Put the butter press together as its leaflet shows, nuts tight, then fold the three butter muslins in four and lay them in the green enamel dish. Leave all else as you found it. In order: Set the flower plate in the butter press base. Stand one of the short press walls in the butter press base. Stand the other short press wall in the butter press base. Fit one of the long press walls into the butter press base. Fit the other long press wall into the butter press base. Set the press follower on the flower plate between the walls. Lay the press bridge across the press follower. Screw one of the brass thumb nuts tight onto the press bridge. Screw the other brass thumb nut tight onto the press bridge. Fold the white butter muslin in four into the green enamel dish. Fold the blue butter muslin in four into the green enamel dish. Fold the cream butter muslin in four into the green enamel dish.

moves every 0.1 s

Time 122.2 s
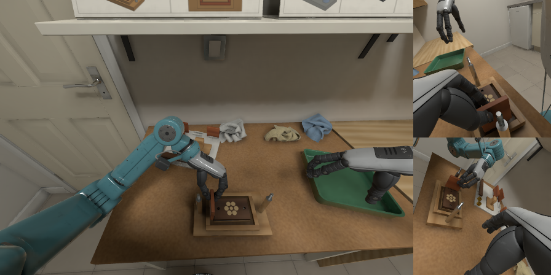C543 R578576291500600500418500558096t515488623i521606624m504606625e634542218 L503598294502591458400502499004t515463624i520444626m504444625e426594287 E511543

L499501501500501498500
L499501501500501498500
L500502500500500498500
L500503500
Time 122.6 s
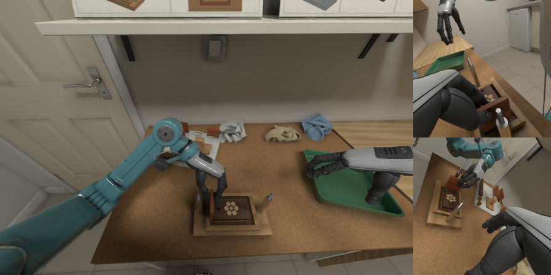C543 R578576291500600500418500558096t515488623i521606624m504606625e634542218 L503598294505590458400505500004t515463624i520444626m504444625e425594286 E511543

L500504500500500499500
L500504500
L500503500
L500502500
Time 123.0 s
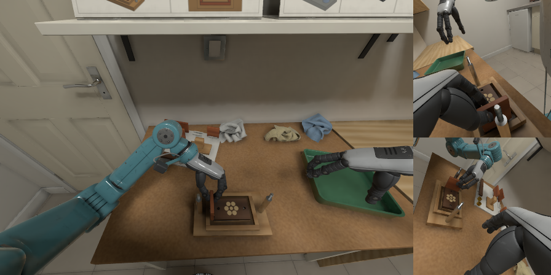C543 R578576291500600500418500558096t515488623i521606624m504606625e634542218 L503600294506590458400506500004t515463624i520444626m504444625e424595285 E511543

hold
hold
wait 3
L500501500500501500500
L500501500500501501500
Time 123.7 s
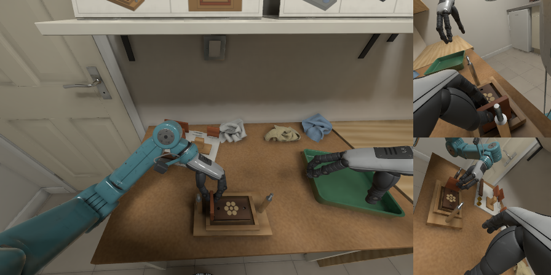C543 R578576291500600500418500558096t515488623i521606624m504606625e634542218 L503600294505590458400506500004t515463624i520444626m504444625e424595285 E511543

L500501500
L500502500
L500503500
hold
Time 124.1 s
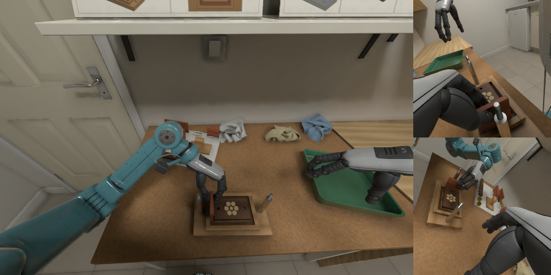C543 R578576291500600500418500558096t515488623i521606624m504606625e634542218 L503601294504590458400505501004t515463624i520444626m504444625e424595285 E511543

L500502500
L500502500
L500503500t503472487
hold
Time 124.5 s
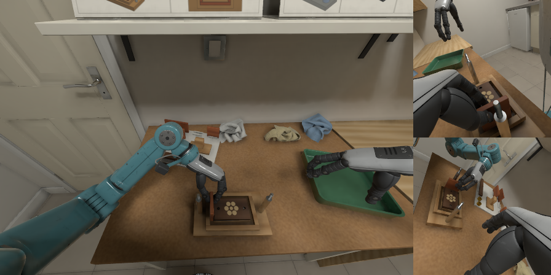C543 R578576291500600500418500558096t515488623i521606624m504606625e634542218 L503602294504590458400505500004t514463624i520444626m504444625e424596285 E511543

L500502500
L500502501
L500503500
L500503500
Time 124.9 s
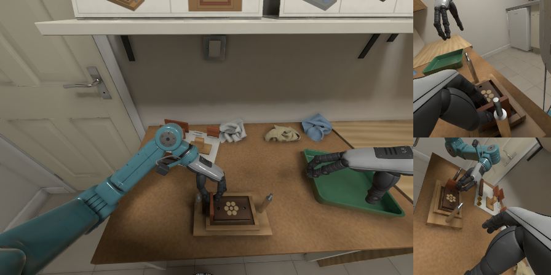C543 R578576291500600500418500558096t515488623i521606624m504606625e634542218 L503603294504590458400505500004t514463624i520444626m504444625e424596284 E511543

L500502500
L500502500
L500502500
L500502500
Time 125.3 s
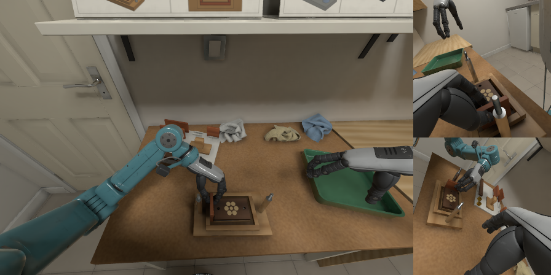C543 R578576291500600500418500558096t515488623i521606624m504606625e634542218 L503604294504590458400505501004t514463624i520444626m504444625e424596284 E511543

L500502500
L500503500
hold
L500500500
hold
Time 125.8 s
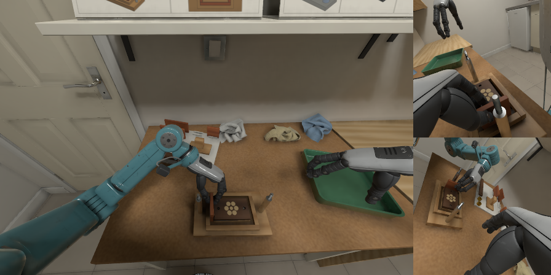C543 R578576291500600500418500558096t515488623i521606624m504606625e634542218 L503604294504590458400505500004t515463624i520444626m504444625e424596284 E511543

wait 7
L500501499
hold
L500502500
hold
hold
L500503500
hold
hold
hold
hold
L499502500t501485495i500511496m500505498
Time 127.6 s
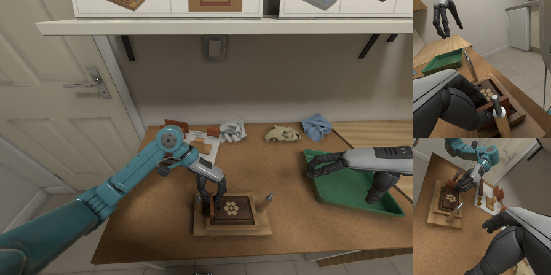C543 R578576291500600500418500558096t515488623i521606624m504606625e634542218 L503604294505590458400505501004t515463624i520444626m504444625e424596284 E511543

L499501500t499500500i500501500m500501500
Lt500501500i500499500m500499500
L500501500t500501500i500498500m500498500
Lt500501499i500498499m500498499
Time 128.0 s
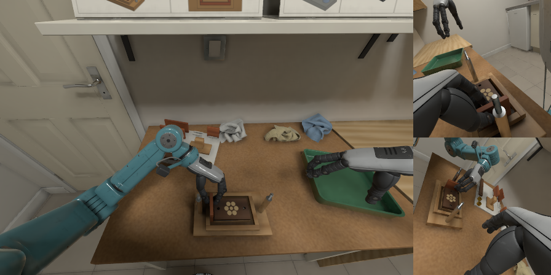C543 R578576291500600500418500558096t515488623i521606624m504606625e634542218 L503604294504590458400505501009t515465625i520442626m503442626e424596284 E511543

Lt500502500i500497500m500497500
Lt500506500i500494500m500494500
Lt501505500
Lt501503500i501497500m501497500
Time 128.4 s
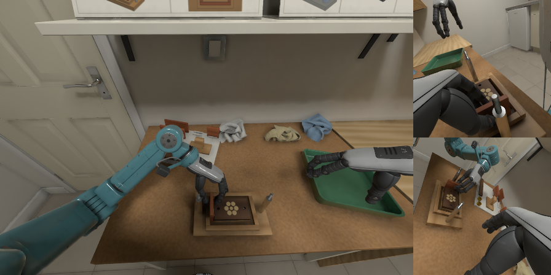C543 R578576291500600500418500558096t515488623i521606624m504606625e634542218 L503604294504590458400505501019t515470624i520436626m503436626e424596284 E511543

hold
hold
L500493503
L500486508
L500480516
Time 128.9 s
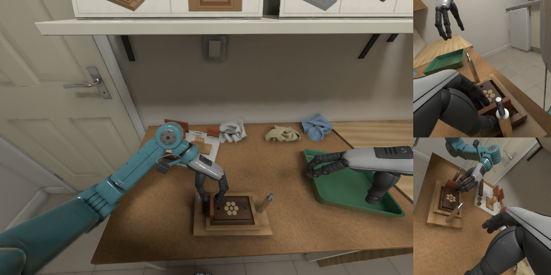C543 R578576291500600500418500558096t515488623i521606624m504606625e634542218 L503601295504591458400505500019t515471625i521436626m504436626e424595286 E511543

L500478524
L499481534
L499486541
L499490544500497500500
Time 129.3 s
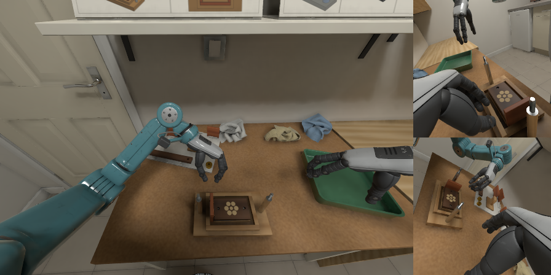C543 R578576291500600500418500558096t515488623i521606624m504606625e634542218 L503594309504590457400505501019t515471625i521436626m504436626e428587294 E511543

L499492544499493500500
L499494542499489499500
L499496538499485499500
L498499533499483500500
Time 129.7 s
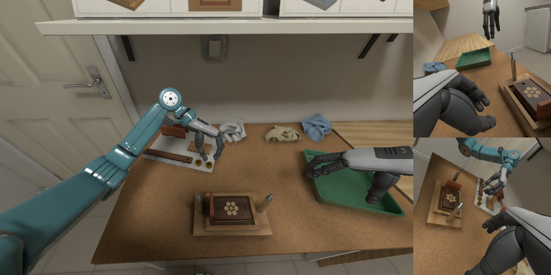C543 R578576291500600500418500558096t515488623i521606624m504606625e634542218 L502591327511589457401506486019t515470625i521436626m504436626e431581299 E511543

L498500528499483500500
L499501525499483499500
L499501524498483499500
L498501524498483499500
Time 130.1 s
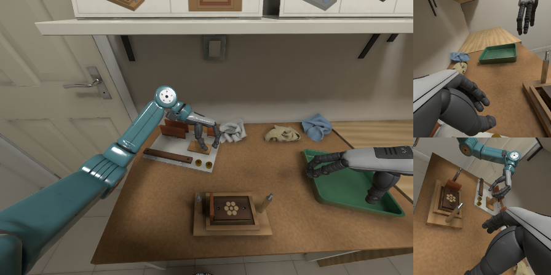C543 R578576291500600500418500558096t515488623i521606624m504606625e634542218 L502591338523588458408506461019t515470625i521436626m504436626e429581299 E511543

L498501524499484500500
L499501524499484500500
L499501524498483499500
L499501523498483499500
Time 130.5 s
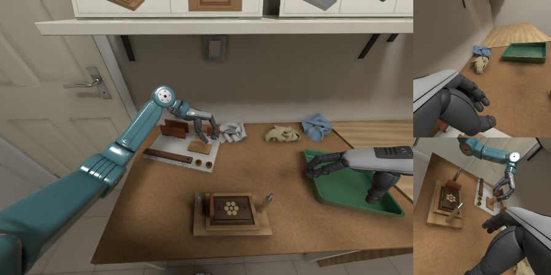C543 R578576291500600500418500558096t515488623i521606624m504606625e634542218 L502591349533587463420505440019t515470625i521436626m504436626e429580300 E511543

L499501523499483500500
L499500523499483500500
L499500523498483499500
L499501524498483499500
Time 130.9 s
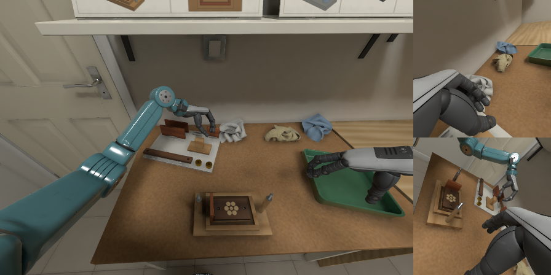C543 R578576291500600500418500558096t515488623i521606624m504606625e634542218 L502591359542585470438503422019t515470625i521436626m504436626e430580300 E511543

L499501524499484500500
L500500523499484500500
L500501523499483499500
L500502524498483499500
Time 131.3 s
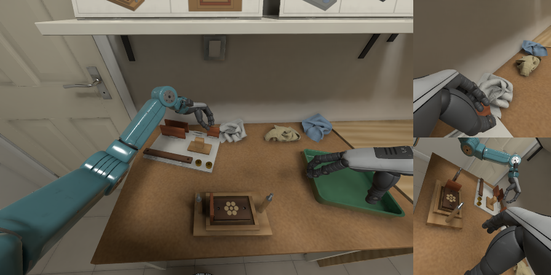C543 R578576291500600500418500558096t515488623i521606624m504606625e634542218 L502591369549584479458502409019t515470625i521436626m504436626e432579301 E511543

L500505525498484500500
L502511524499489500500
L503516521500493500500
L503516516
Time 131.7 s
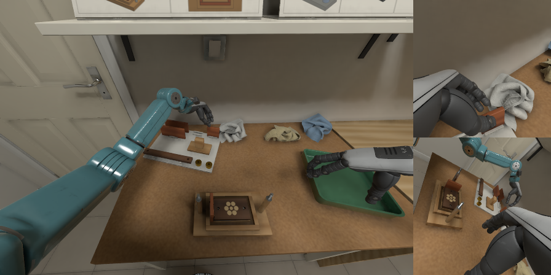C543 R578576291500600500418500558096t515488623i521606624m504606625e634542218 L502596380553584486475499403019t515470625i521436626m504436626e437577302 E511543

L503513511
L502507506
hold
hold
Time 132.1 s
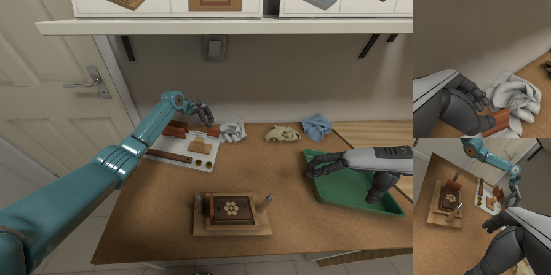C543 R578576291500600500418500558096t515488623i521606624m504606625e634542218 L503599383553584486475500403019t515470625i521436626m504436626e439576303 E511543

hold
hold
L500503500
L500506500
L500510500
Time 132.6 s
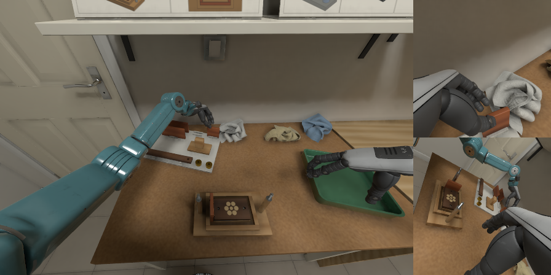C543 R578576291500600500418500558096t515488623i521606624m504606625e634542218 L503601383553584487475500403019t515470625i521436626m504436626e439576303 E511543

L500512500
L500513500
L500511501
L500509501
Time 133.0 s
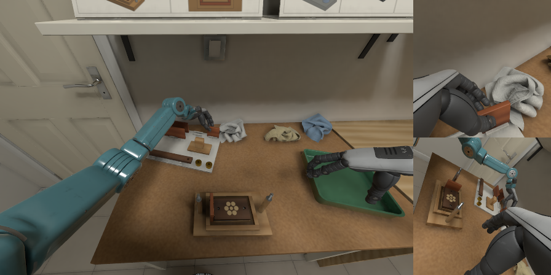C543 R578576291500600500418500558096t515488623i521606624m504606625e634542218 L503606383553584487475500403019t515470625i521436626m504436626e440578302 E511543

L500507500
hold
L500501500
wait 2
Lt500496500i500504500m500503500
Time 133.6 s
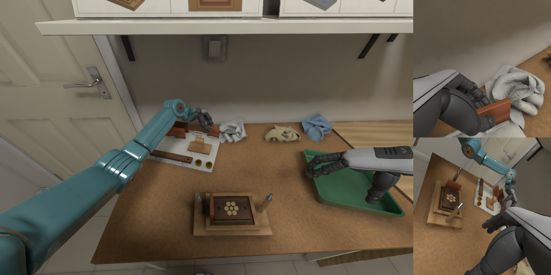C543 R578576291500600500418500558096t515488623i521606624m504606625e634542218 L503607383553584487475500403019t515470625i521436626m504436626e440578302 E511543

Lt500494500i500506500m500506500
Lt500494500i500506500
Lt500495500i500506500m500506500
Lt500495500i500506500m500506500
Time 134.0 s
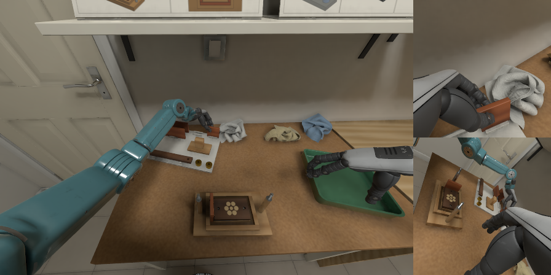C543 R578576291500600500418500558096t515488623i521606624m504606625e634542218 L503607383553584487475500403008t515465625i521442626m504442626e440578302 E511543

Lt500498499i500502499m500501499
Lt501487495i499508496m500503497
Lt502476490i499514493m500506496
Lt503470486i498519491m500510495
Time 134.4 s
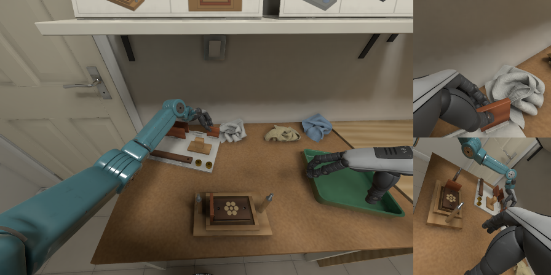C543 R578576291500600500418500558096t515488623i521606624m504606625e634542218 L503607383553584487475500403005t515463624i521444625m504443625e440578302 E511543

hold
Lt504472487
Li504520492
hold
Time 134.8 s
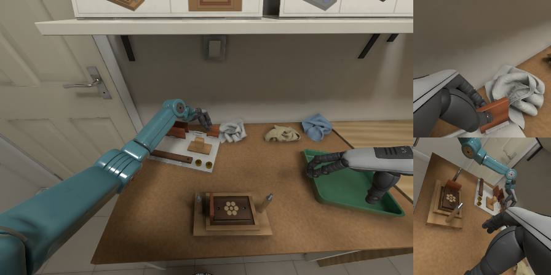C543 R578576291500600500418500558096t515488623i521606624m504606625e634542218 L503607383553584487475500403004t514463624i516444625m503444625e440578302 E511543

hold
L500493500
L500485500
L500476499
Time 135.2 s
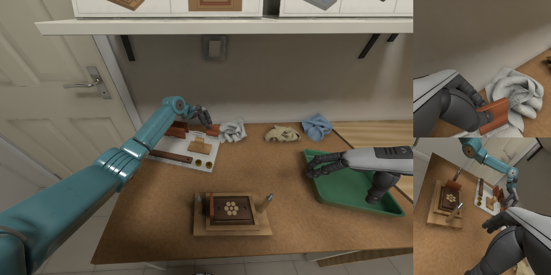C543 R578576291500600500418500558096t515488623i521606624m504606625e634542218 L503603383553584487475500403004t515463624i516444625m503445625e440577302 E511543

L501471497500501500500
L505470490500506500500t503473487i504521490m501507496
L508476483500511500500
L510486478500514500500
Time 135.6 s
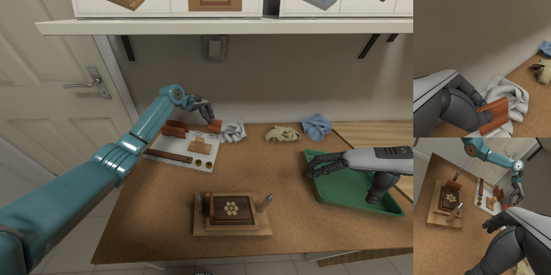C543 R578576291500600500418500558096t515488623i521606624m504606625e634542218 L506592378551584481465500406003t515463624i517444625m503445624e439575304 E511543

L512494476500515500500
L513499475500515500500
L513499474500515500500
L513499474499516500500t502473488i503521490m501507497
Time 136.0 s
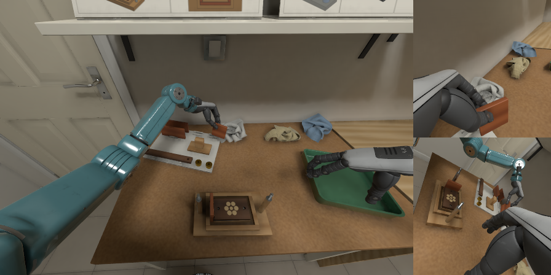C543 R578576291500600500418500558096t515488623i521606624m504606625e634542218 L511591366545584471445500416004t515463624i517444625m503444624e439576303 E511543

L513499475499516500500
L513500475500515500500
L513500475500515499500
L513499475499516499500t502473488i500519491
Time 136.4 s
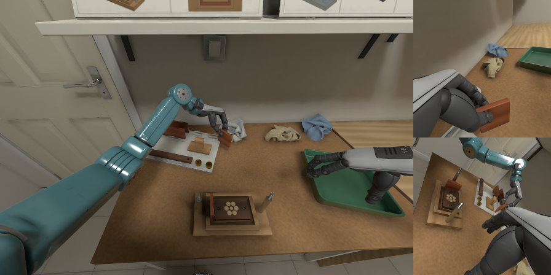C543 R578576291500600500418500558096t515488623i521606624m504606625e634542218 L516591355538584461428501431004t514463624i520444625m504444625e441576303 E511543

L513499475499516500500
L513499474500515500500i498517492m501510495
L513499474500515500500t505472487i493509496m501513494
L513499474500515500500t508472488i493507497
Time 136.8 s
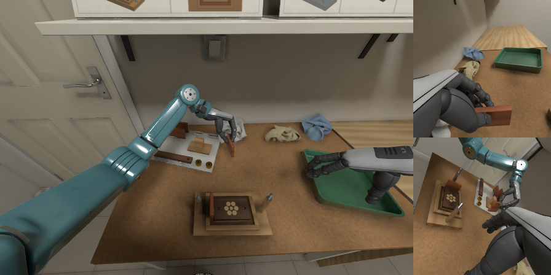C543 R578576291500600500418500558096t515488623i521606624m504606625e634542218 L521591344528584453414500449003t510462623i525447624m505441626e445576302 E511543

L513499475500515500500i494510496
L513500475500515500500t510473488i496514493
L513499475500515500500
L513499474500515500500i497517492m500514493
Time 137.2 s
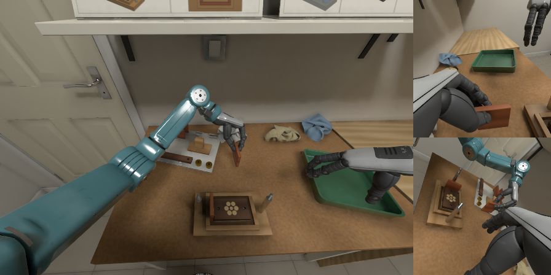C543 R578576291500600500418500558096t515488623i521606624m504606625e634542218 L527590333517584449405501469004t511462623i523445625m505441626e450576302 E511543

L513499473499516500500
L513500470499515500500t511474488e507495501
L513501466500514500500e504497501
L511502463500512500500e501504498
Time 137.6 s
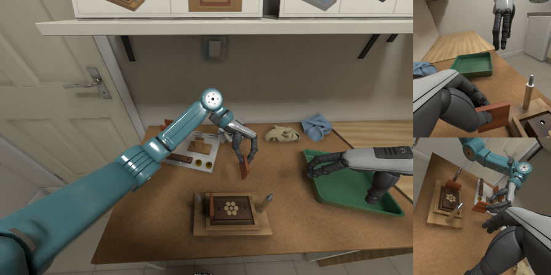C543 R578576291500600500418500558096t515488623i521606624m504606625e634542218 L532591319505584446400500491004t513463624i521444625m504443625e454575302 E511543

L509503460500510500500i499518492m500511495e497508497
L505505459e492513494
L502506460499502500500e490517491
L501507465t508472487i500520491m501508496e492518490
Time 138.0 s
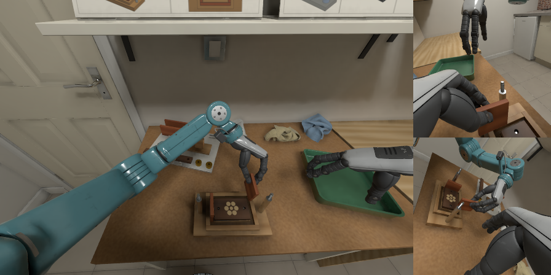C543 R578576291500600500418500558096t515488623i521606624m504606625e634542218 L534593302501584446400500498004t514463624i520444625m503444625e451580300 E511543

L501508472
L500509482500500500500
L499509489
L500506495t503472487i504521490m501505497
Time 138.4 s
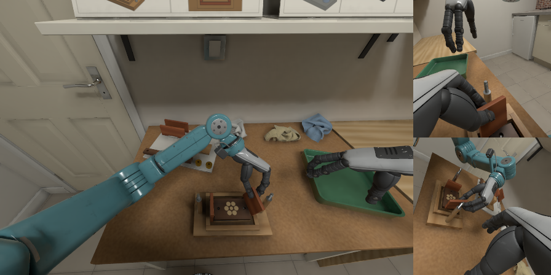C543 R578575291500600500418500558096t515488623i521606624m504606625e634542218 L534596295501584446400500498003t518463624i516444625m504447624e449585296 E511543

hold
hold
L500500500
Lt501473487
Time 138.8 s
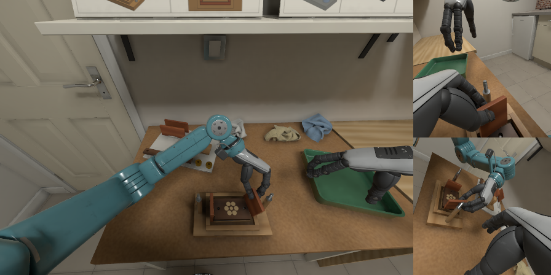C543 R578575291500600500418500558096t515488623i521606624m504606625e634542218 L534597295501584446400500498003t518463624i517443625m504446624e449586296 E511543

hold
hold
L500500500500501499500
L500500500499502498500t500473488i502522490m500506498
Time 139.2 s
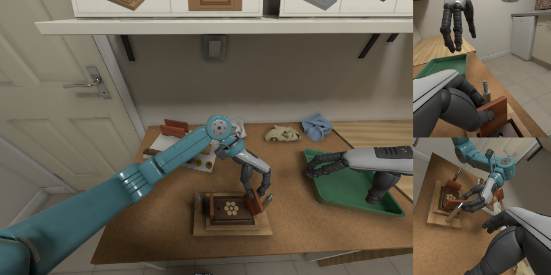C543 R578575291500600500418500558096t515488623i521606624m504606625e634542218 L534597295502584445400501499003t517462624i517443625m504446624e449586296 E511543

L500500501498503497500
L500500501498504497500
L500500500498505496500i497518492m500509496
L499500500498505496500i497516493m500509495
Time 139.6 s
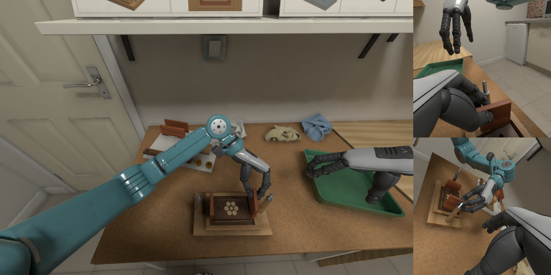C543 R578576291500600500418500558096t515488623i521606624m504606625e634542218 L534597295502582443400506505004t514463624i519444625m503443626e450586295 E511543

L499500500498505496500
L500500500498506495500i500519491
L500500500498506495500i497516492
L500501500498506496500i495514493
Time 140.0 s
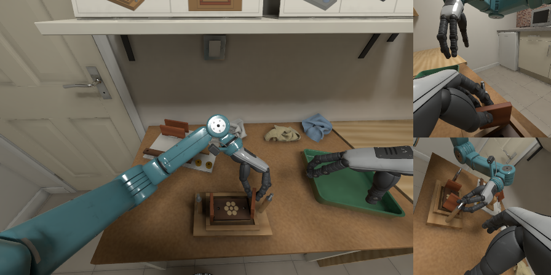C543 R578575291500600500418500558096t515488623i521606624m504606625e634542218 L533596295503580440402513513004t513463624i525446625m503442626e451586295 E511543

L500500500498505496500t505472487i494512495m502511495
L500500501498505495500i496514494
L499503501498504496500i496516493
L499506500499503498500
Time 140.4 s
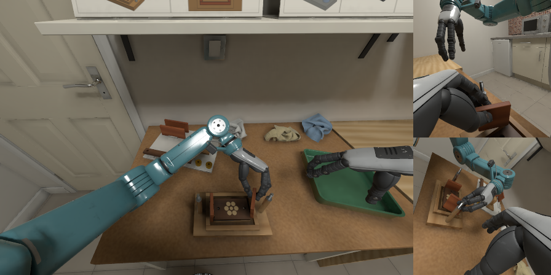C543 R578575291500600500418500558096t515488623i521606624m504606625e634542218 L533597295504578438404520519004t513462623i521444625m505442626e453587294 E511543

L500507499500502499500
L500507499t507474488i500520491m500512494
L500506500
hold
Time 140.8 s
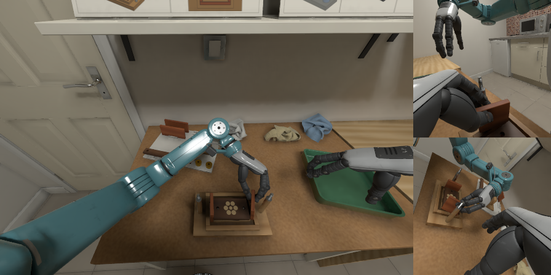C543 R578576291500600500418500558096t515488623i521606624m504606625e634542218 L533600295503578438404520520004t514463624i522444625m504443625e453587294 E511543

L500500500i498518492m500510495
hold
hold
L500500500500499501500
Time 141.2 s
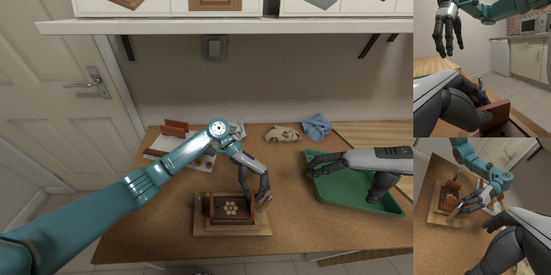C543 R578575291500600500418500558096t515488623i521606624m504606625e634542218 L533600295503578438404520520004t515463624i523444625m504443625e453587294 E511543

L500499500500498501500
L500499500500498502500
L499499500500497502500
L500499500501496502500
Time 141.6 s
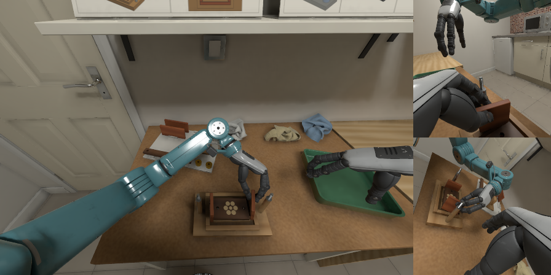C543 R578576291500600500418500558096t515488623i521606624m504606625e634542218 L533599294504578438403518516004t515463624i523444625m504443625e452587294 E511543

L500499500501495503500
L500499500500495503500t506473487
L500499499500495503500
L500500499501495503500
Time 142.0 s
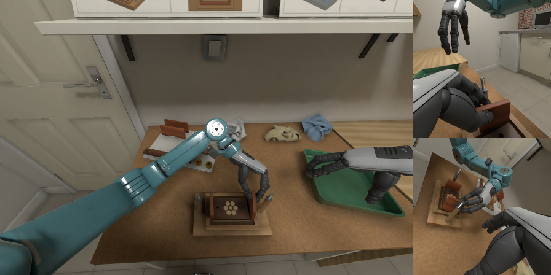C543 R578575291500600500418500558096t515488623i521606624m504606625e634542218 L533599294505579439401513509004t515463624i523444625m504443625e450588294 E511543

L500500499501495503500
L499499500500496503500
L499500500500496503500
L500500500501495503500
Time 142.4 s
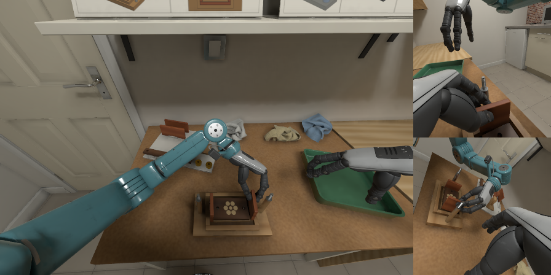C543 R578576291500600500418500558096t515488623i521606624m504606625e634542218 L533599294505580440400508503004t515463624i523444625m504443625e449588294 E511543

L500500500501495503500
L499500500501495503500
L499500499500496503500t506473488i497519491
L500500499500496502500
